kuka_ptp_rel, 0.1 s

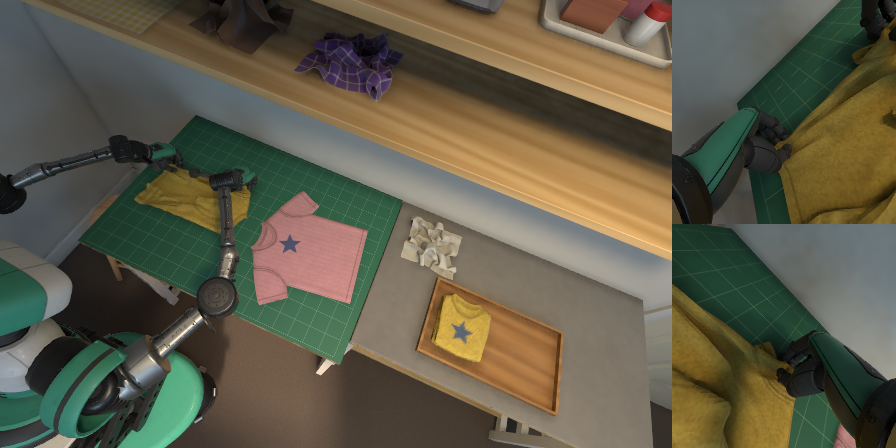R joints 114 27 -82 62 72 -64 24, 773 -133 14, 1 1 -100, 98 21 2, 0, tips 17 47 120, 21 62 125, 4 61 123, -13 58 122, -28 60 109. L joints 116 32 -86 76 68 -66 42, 735 109 14, 2 -2 -100, -99 12 -2, 0, tips 17 -46 120, 21 -62 125, 4 -62 124, -12 -58 122, -28 -59 109. Torso joints 78. Base. Camera 249 -604 1007, 48 10 -87, 40 -91 12

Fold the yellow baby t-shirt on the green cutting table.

R: PTP_REL {A1 -0.07, A2 0.05, A3 -0.02, A4 0.12, A5 -0.06, A6 0.04, A7 0.09}
R: SET_thumb({thumb_x 0.8, thumb_y 1.1, thumb_z -0.4})
R: SET_little({little_x -0.1, little_y -0.9, little_z 0.0})
L: PTP_REL {A1 -0.01, A2 -0.02, A3 0.00, A4 -0.05, A5 0.01, A6 0.01, A7 -0.03}
L: GRIP(0.0)
